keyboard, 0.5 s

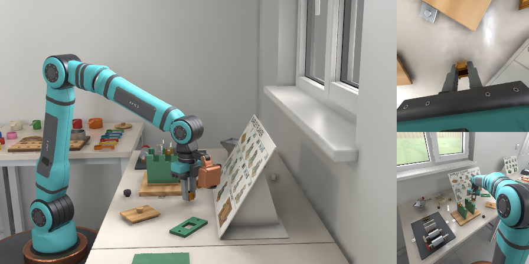R -42 568 1428, 0 100 0, 74 0 67, 20. Camera 586, 0 24 97, 100 2 0

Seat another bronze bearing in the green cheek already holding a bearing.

> a35 r101 w82 q20 x19
